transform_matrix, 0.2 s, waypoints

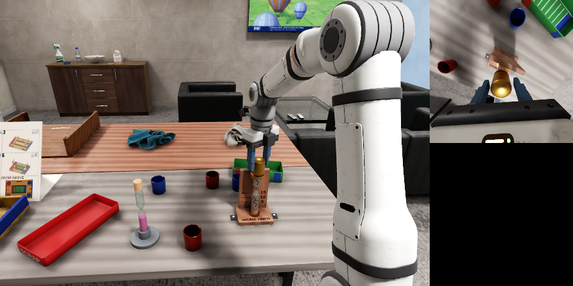R 526 -91 212, 0 0 -100, 22 -98 0, 53. Camera -94 324 620, 83 -36 -42, -39 -92 1
matrix: 0.975 0.222 0.001 0.526 0.222 -0.975 -0.002 -0.091 0.001 0.002 -1.000 0.212; gripper: 0.053

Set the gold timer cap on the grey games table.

matrix: 1.000 0.014 0.010 0.525 0.014 -1.000 -0.003 -0.091 0.009 0.003 -1.000 0.212; gripper: 0.013
